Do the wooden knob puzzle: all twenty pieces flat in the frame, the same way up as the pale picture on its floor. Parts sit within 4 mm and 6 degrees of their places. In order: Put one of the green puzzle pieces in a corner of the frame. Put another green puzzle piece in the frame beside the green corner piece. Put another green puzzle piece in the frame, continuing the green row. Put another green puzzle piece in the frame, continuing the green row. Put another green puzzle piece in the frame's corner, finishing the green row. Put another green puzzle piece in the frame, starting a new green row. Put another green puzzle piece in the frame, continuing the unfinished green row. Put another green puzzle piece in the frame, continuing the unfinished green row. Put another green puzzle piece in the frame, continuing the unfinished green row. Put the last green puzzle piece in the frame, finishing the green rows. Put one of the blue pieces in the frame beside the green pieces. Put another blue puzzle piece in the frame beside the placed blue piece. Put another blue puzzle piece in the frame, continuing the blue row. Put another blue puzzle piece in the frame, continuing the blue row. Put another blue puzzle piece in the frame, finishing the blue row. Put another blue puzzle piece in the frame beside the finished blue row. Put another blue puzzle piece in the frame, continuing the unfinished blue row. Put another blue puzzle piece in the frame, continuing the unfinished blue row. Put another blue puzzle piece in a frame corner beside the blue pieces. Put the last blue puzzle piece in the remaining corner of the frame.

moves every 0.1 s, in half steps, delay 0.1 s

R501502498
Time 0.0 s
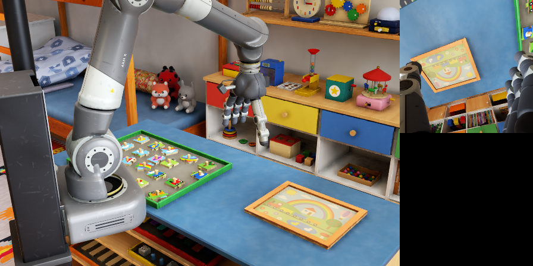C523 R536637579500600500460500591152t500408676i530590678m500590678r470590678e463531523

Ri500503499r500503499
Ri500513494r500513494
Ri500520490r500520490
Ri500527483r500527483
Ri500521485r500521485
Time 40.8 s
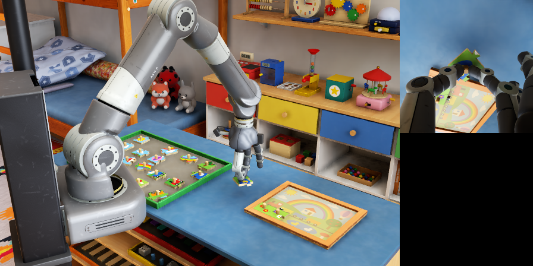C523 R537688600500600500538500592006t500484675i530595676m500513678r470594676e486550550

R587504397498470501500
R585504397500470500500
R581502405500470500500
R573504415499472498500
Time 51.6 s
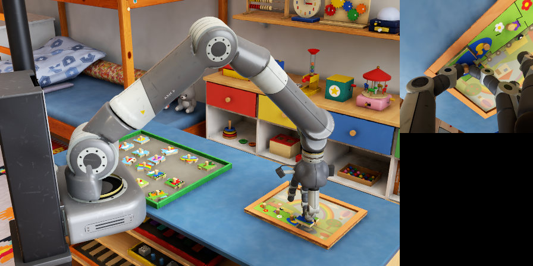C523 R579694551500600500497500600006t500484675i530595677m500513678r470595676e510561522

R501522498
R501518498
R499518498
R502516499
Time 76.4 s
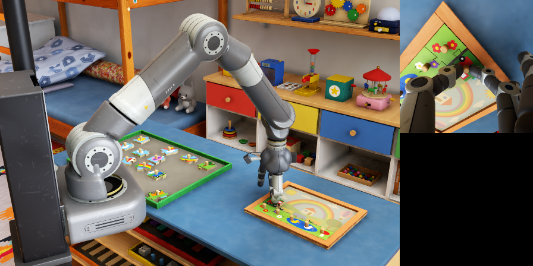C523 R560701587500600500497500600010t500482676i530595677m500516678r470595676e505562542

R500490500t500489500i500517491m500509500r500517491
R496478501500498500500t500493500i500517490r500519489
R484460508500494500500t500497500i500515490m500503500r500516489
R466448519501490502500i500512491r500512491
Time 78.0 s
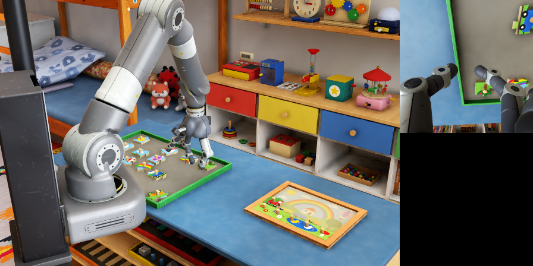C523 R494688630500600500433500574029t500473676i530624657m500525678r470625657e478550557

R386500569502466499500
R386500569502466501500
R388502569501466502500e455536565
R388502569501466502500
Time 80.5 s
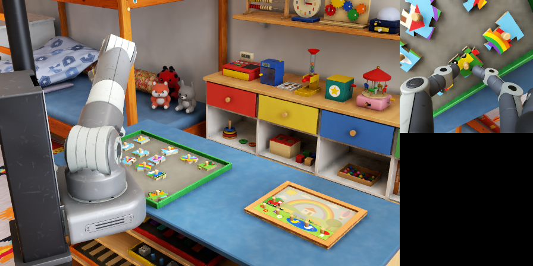C523 R407698686500600500400500492020t500477676i530624657m500520678r470625657e440586599

R501512496t500505500m500494500
R501506498t500505500m500494499
Rt500505500m500494499
Rt500502499i500499501m500495498r500499501
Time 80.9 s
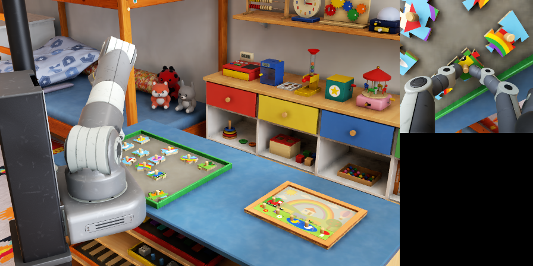C523 R407701686500600500400500492008t500482676i530624657m500514679r470625657e440587600

Rt500506497i500494505m500488495r500494505
Rt500510495i500493506m500482491r500493506
R501500496i500492506m500482492r500492506
R501494496t500511496i500492506m500482492r500492506
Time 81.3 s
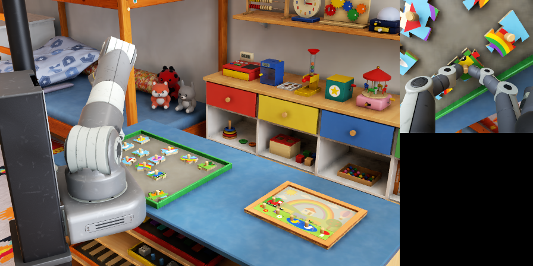C523 R407701686500600500400500492006t500483675i530619662m500512678r470619661e440587600

R501486498i500492506r500492506
R501476498i500492505r500492505
R501468496i500492505r500492505
R501468496i500492505r500492505
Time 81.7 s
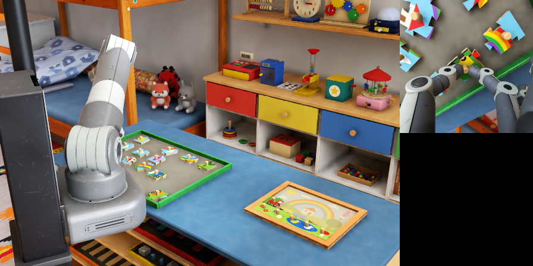C523 R407697686500600500400500492006t500483675i530609669m500512678r470609669e440586599

R501474496i500492505r500492505
R501488498i500492504r500492505
Ri500493503r500494503
hold
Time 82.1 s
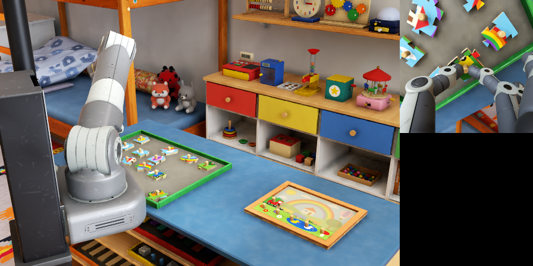C523 R407692686500600500400500492006t500483675i530599674m500512678r470600674e440583598

R501500496i500497502
Ri500498501r500498501
hold
R505498495500502500500
R512490491
R526486481500506500500
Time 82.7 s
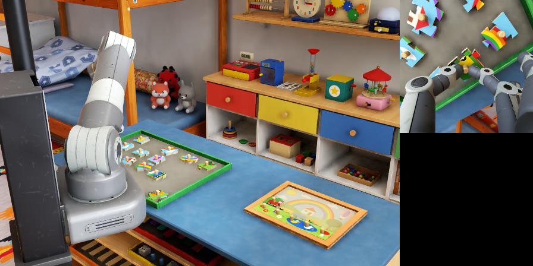C523 R407692686500600500400500492006t500483675i530595676m500512678r470596676e440582598

R544484470500512500500
R564488459500518500500
R581490448500522500500
R595494438500526500500
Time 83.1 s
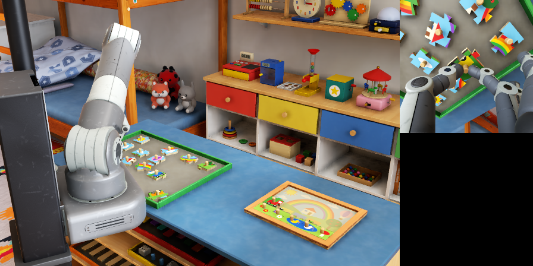C523 R416689680500600500400500501006t500483675i530595676m500512678r470596676e446575593

R606498431498530501500
R609500428498530501500
R611502428498530501500
R613500427498532501500
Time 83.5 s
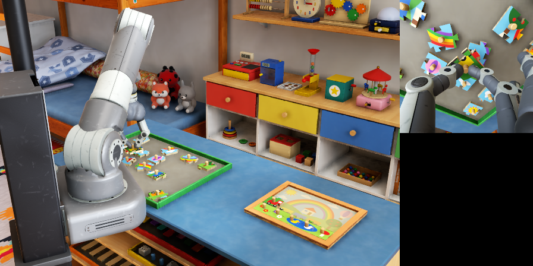C523 R438688666500600500403500522006t500483675i530595676m500512678r470595676e458563582

R613500427500532500500
R611500428500530500500
R611502428498530501500
R611502428498530501500
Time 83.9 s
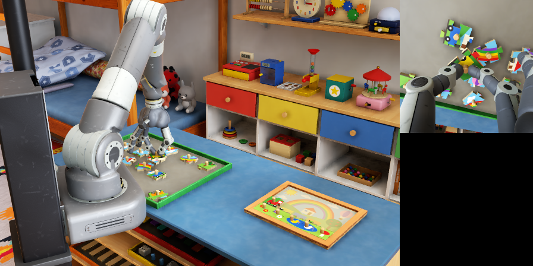C523 R462688650500600501411500545006t500483675i530595676m500512678r470595676e467554571

R611502428498530501500
R611500428500532500500
R611502428499532498500
R611502428498530499500
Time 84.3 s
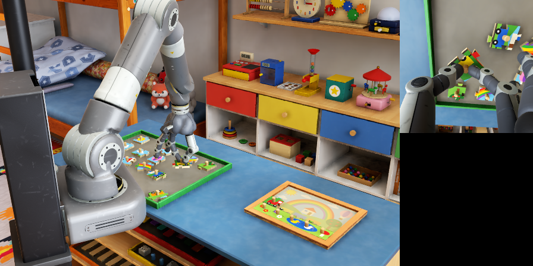C523 R483688636500600500422499562006t500483675i530595676m500512678r470595676e475550560

R609502428498530501500
R614500429500530500500
R613500427500532500500
R611502428500532500500
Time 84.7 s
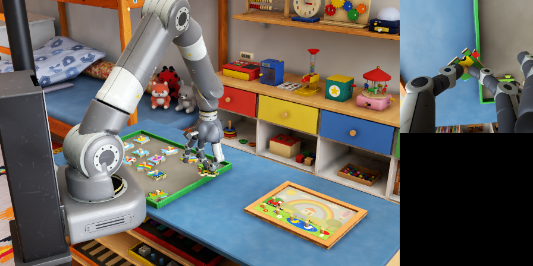C523 R510688618500600500441500581006t500483675i530595676m500512678r470595676e483549551

R610502430500530500500
R611502428499530498500
R611502428499532498500
R607504429500530500500
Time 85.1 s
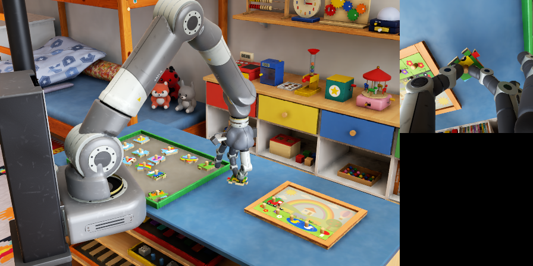C523 R534688602500600500462500592006t500483675i530595676m500512678r470595676e491550543

R607502433500528500500
R597504437500526500500
R583508445499524498500
R567516456499520498500
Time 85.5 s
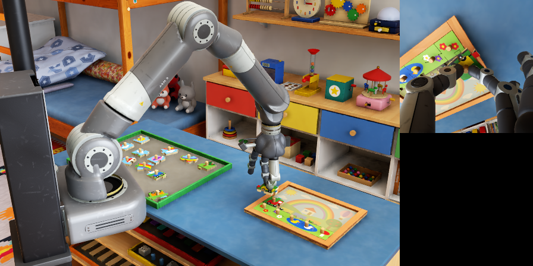C523 R557688587500600500483500599006t500483675i530595676m500512678r470595676e500555538

R552522468500514500500
R535526476500510500500
R519524487
R509514494
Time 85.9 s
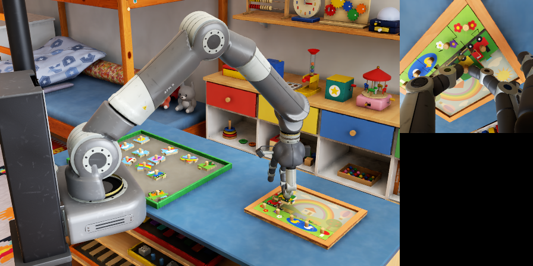C523 R568693579499600500495500600006t500483675i530595676m500512678r470595676e506561536

hold
hold
R499502498
hold
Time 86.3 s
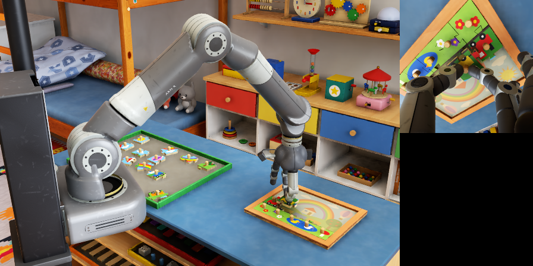C523 R569694579500600500495500600006t500483675i530595676m500512678r470595676e507562536

Rm500483493r500499500
R502504499
R501512498
R501518498
R501520498
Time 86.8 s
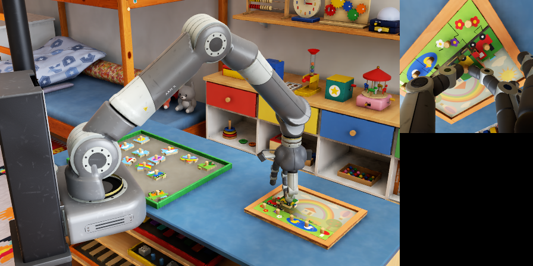C523 R569695579500600500495500600006t500483675i530595676m500512678r470594676e507562536

R502518499
R499516498
R499516498
R499514498
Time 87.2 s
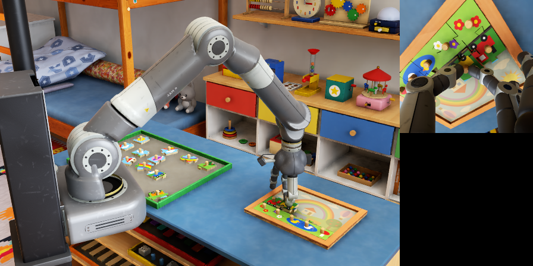C523 R569699579500600500495500600006t500483675i530595676m500512678r470594676e508564537

R502512499
hold
hold
hold
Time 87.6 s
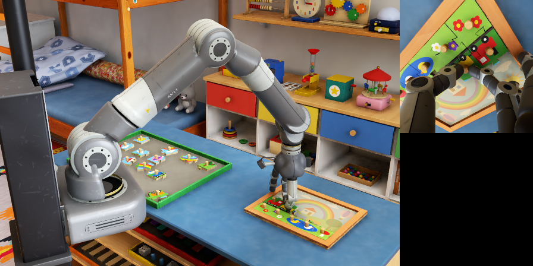C523 R569701579500600500495500600006t500483675i530595676m500512678r470594676e509565537

R499504498t500505498m500491497
Rt500499500m500499500
Rt500498500m500501500
Rt500497500m500503500
R501502498t500497500m500504500
R501498498t500492500i500509496m500510500r500509496
R500490500t500491500i500517491m500512500r500519490
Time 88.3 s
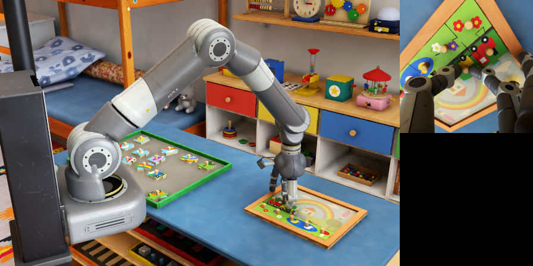C523 R569701579500600500495500600013t500479676i530595676m500516678r470595676e509565537

R496478501t500495500i500517490m500507500r500519489
R482458509500492500500i500516489r500515490
R463446518500484500500i500514490r500511491
R432456534500472500500i500511492r500509492
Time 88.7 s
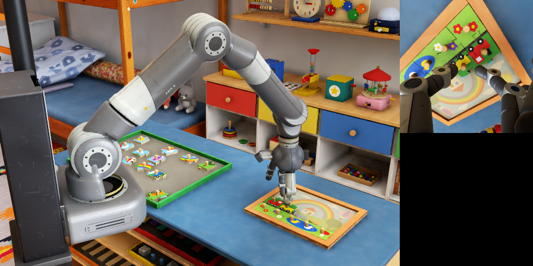C523 R566694580500600500491500600028t500473676i530616664m500525678r470617664e506561536

R403476550501460502500i500506495
R387492558501454502500r500504497
R381498560500452500500i500502498
R379500560498452501500
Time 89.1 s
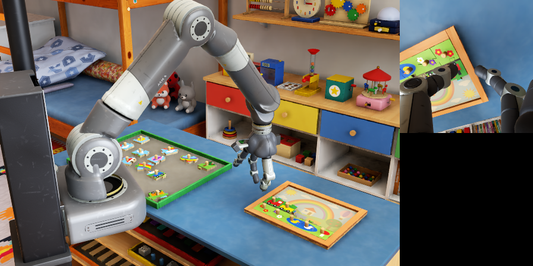C523 R545688592500600500462500592028t500473676i530622659m500525678r470625657e496552537

R380500562498450501500
R382502562501450502500
R380502562501450502500
R379502560501452502500
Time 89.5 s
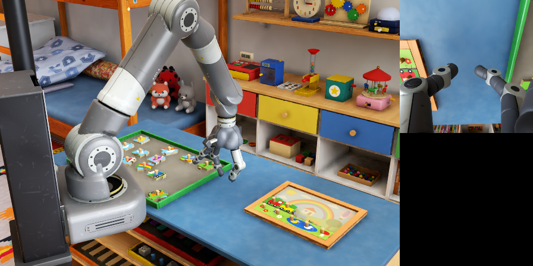C523 R518688606500600500430500571028t500473676i530622659m500525678r470624657e487548543

R380502562501452502500
R380500562501452502500
R381500560501452502500
R383502559500452500500r500500499e464514559
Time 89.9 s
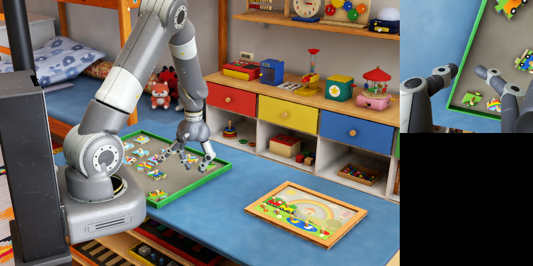C523 R492688621500600500409500540028t500473676i530622659m500525678r470624657e480547550

R387502558502454499500e464518561
R400504551501458502500r500502498e471524557
R416510541501464502500
R436518533502474501500
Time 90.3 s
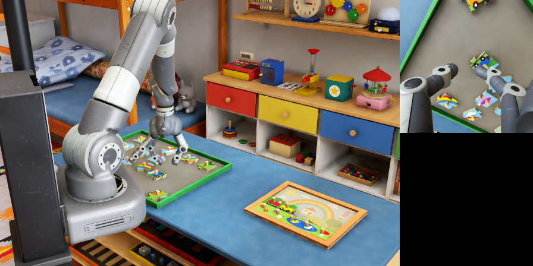C523 R468689634500600499400500508028t500473676i530622659m500525678r470621660e473549560

R452526523501482502500
R474526513501490502500
R490522503502494499500
R498512499502498499500
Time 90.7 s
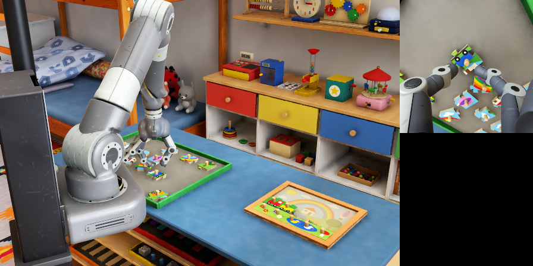C523 R459694639500600499400500495028t500473676i530622659m500525678r470623658e471553567

hold
hold
hold
R501510498t500504500i500502498m500495500r500502498
R501520498
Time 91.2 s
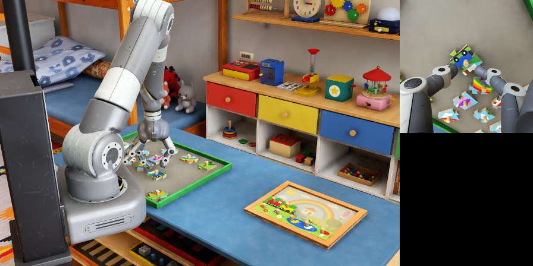C523 R459695639500600500400500495028t500473676i530622659m500525678r470623658e471554568

R502524499t500504500m500495500
R502522499t500504500m500495500r500502498
R501518498t500504500m500495500
R501514498t500504500m500495500
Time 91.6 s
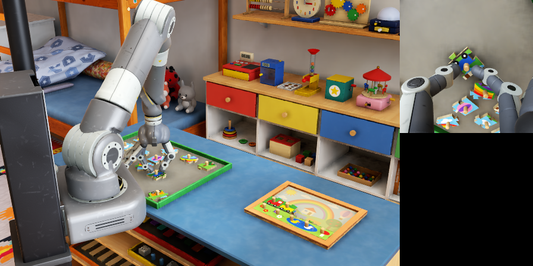C523 R459700639500600500400500495017t500478676i530622660m500518678r470622659e472556570

Rt500504500m500494500
Rt500504500m500494500
Rt500504500m500500499
Rt500502499m500495498r500502498
Rt500506497i500499500m500488495r500499500
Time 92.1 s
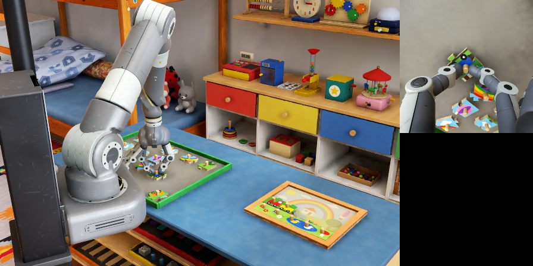C523 R459701639500600500400500495009t500482676i530622660m500514678r470622660e472557571

R499500498t500509496i500495504m500481492r500495504
R499494498t500510496i500493506r500493505
R501486498t500511496i500494504r500494504
R501476498i500496503r500497502
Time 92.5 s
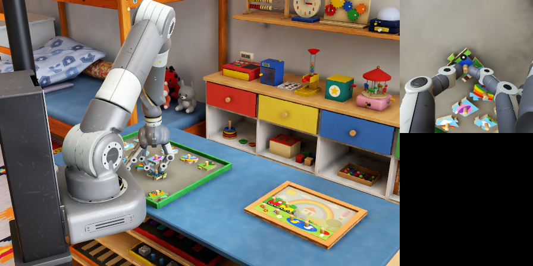C523 R459700639500600500400500495006t500483675i530614666m500512678r470611668e472557571

R501470498i500496503r500499500
R501470498i500494504
R501476498i500497502
R501488498
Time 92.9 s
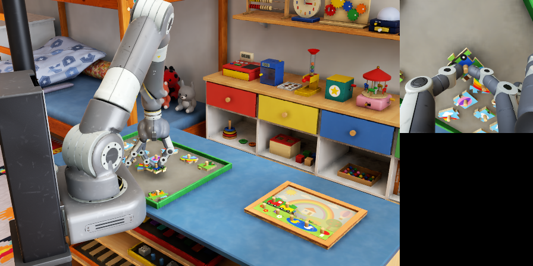C523 R459693639500600500400500495006t500483675i530607671m500512678r470603673e471553567

Ri500499500
hold
R499500498i500498501
Ri500495503
hold
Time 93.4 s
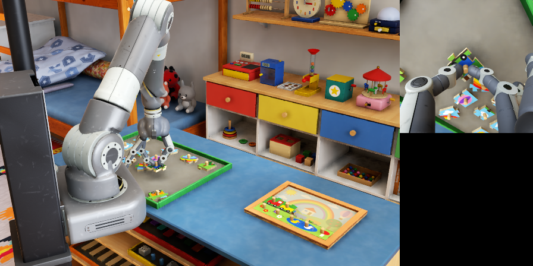C523 R459692639500600500400500495006t500483675i530605672m500512678r470602674e471553566

R505498497
R513492493500504500500
R527486483500510500500
R545486474500516500500
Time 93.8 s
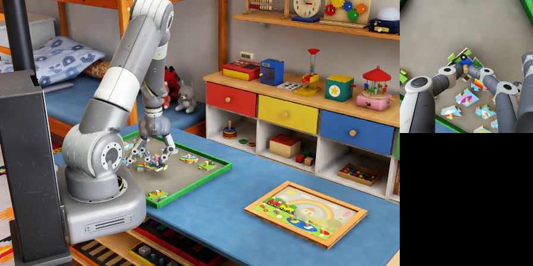C523 R460691638500600500400500496006t500483675i530601674m500512678r470602674e471552565

R567488462501524502500
R585492453501532502500
R599496443500538500500
R610498438500540500500
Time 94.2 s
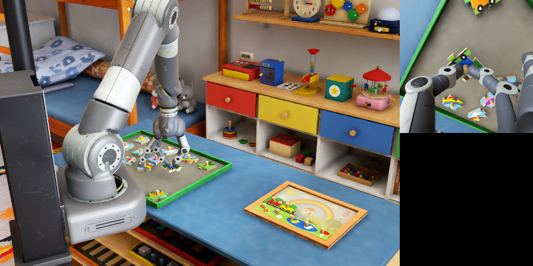C523 R476688629500600500402500518006t500483675i530601674m500512678r470602674e475548558

R615500435498542501500
R619502434498544501500
R617502434500544500500
R615502435499544498500
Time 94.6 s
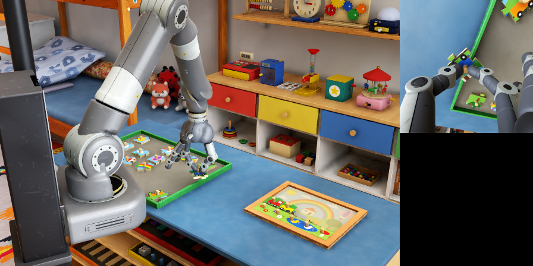C523 R501688615500600500413500549006t500483675i530601674m500512678r470602674e481546549

R615502435499542498500
R615502435500542500500
R617502434500544500500
R617502434500544500500
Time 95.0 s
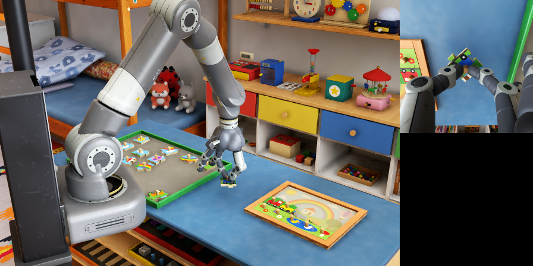C523 R526688600500600500433500574006t500483675i530601674m500512678r470602674e488547541

R615502435499542498500
R618502436499544498500
R615502435500544500500
R612502438500540500500
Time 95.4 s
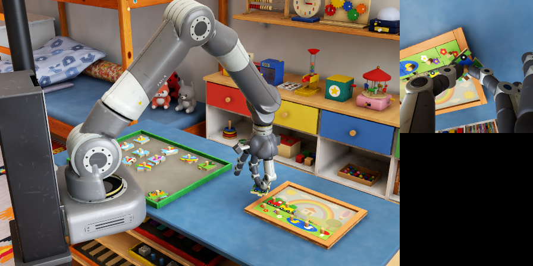C523 R551688586500600500462500592006t500483675i530601674m500512678r470602674e497552536

R601504443499536498500
R586510451499532498500
R570516461499526498500
R554522469499520498500
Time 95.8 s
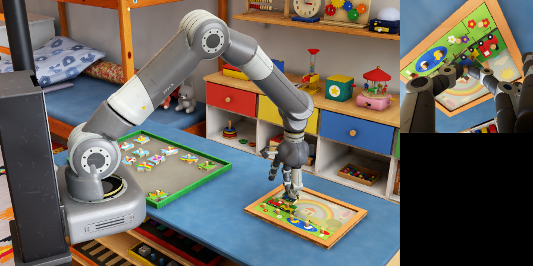C523 R572689574500600500488500599006t500483675i530601674m500512678r470602674e505559532

R536524480499514498500
R520522489
R509516494502502499500
hold
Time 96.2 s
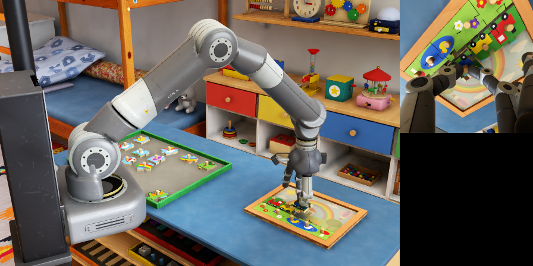C523 R579694570500600499496501600006t500483675i530601674m500512678r470602674e510564532

hold
hold
hold
R502512499
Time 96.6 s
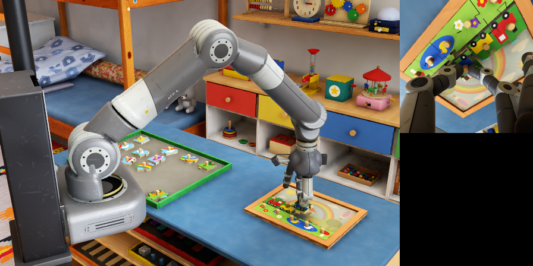C523 R579694570500600500497500600006t500483675i530601674m500512678r470602674e511564531

R502520499
R499522498
R499520498
R501518498
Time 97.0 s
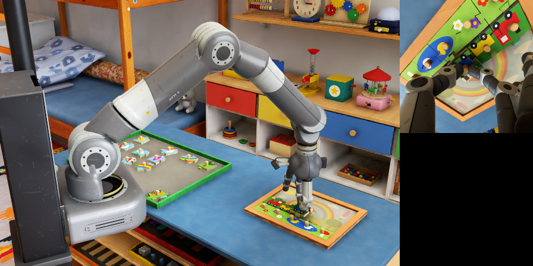C523 R579698570500600500497500600006t500483675i530601674m500512678r470602674e512566532

R502514499
R502512499
R501512498
hold
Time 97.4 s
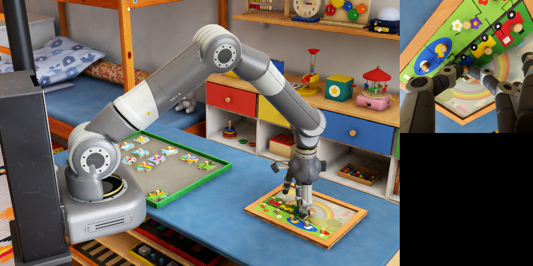C523 R579700570500600500497500600006t500483675i530601674m500512678r470602674e513568532

hold
hold
hold
R502504499t500505498m500492497r500503498
Rt500499500m500499500r500501500
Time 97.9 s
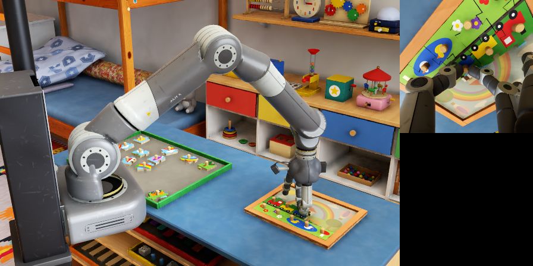C523 R579701570500600500497500600006t500483675i530601674m500512678r470602674e513568532

Rt500498500m500501500
Rt500497500m500503500
R499502498t500497500m500504500
R499500498t500492500i500507496m500510500r500506496
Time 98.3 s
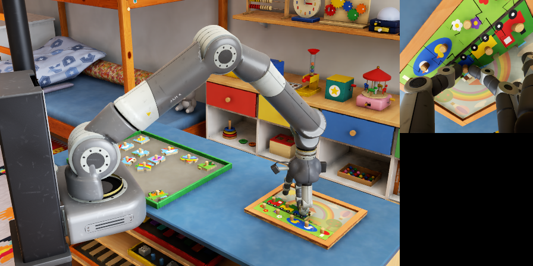C523 R579701570500600500497500600009t500481675i530601674m500514678r470602674e513568532

R499490498t500491500i500513491m500510500r500513491
R496478499500502500500t500495500i500517488m500507500r500516489
R484460502500510500500i500515489r500514489
R465450507501520502500i500511491r500510492
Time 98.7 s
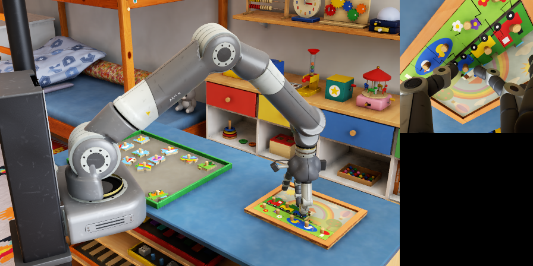C523 R578698570500600500497500600027t500473676i530612667m500524678r470614666e512566532

R432456516501534502500i500506495r500506495
R401472524498548501500i500503497r500503497
R381488529498558501500i500505496r500501499
R374498531501562502500r500501499
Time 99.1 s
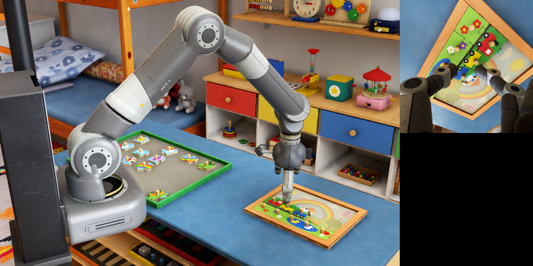C523 R564689574500600500522500597028t500473676i530621660m500525678r470624658e500555534

R373502529501562502500i500502498r500504496
R373500529499564502500r500503497
R372500531499564502500r500503497
R374502531501562502500r500504496
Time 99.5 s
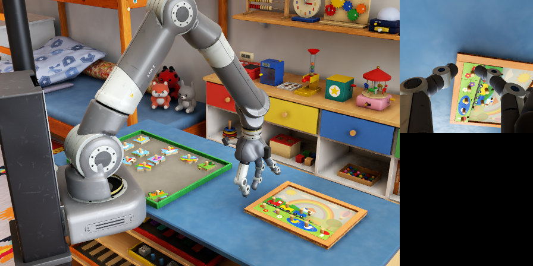C523 R536688581500600500565500576028t500473676i530624657m500525678r470622659e484545541

R373502529501562502500r500504496
R373502529501564502500
R372502531501564502500
R374502531501562502500r500503497
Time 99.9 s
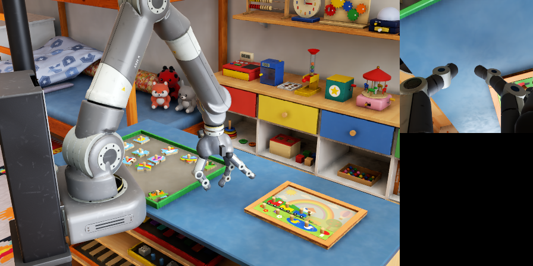C523 R508688589500600500593500536028t500473676i530624657m500525678r470622659e467539546

R378502530498560501500
R385502528498558501500r500503497
R397506525501552502500e435502527
R412510521502544501500
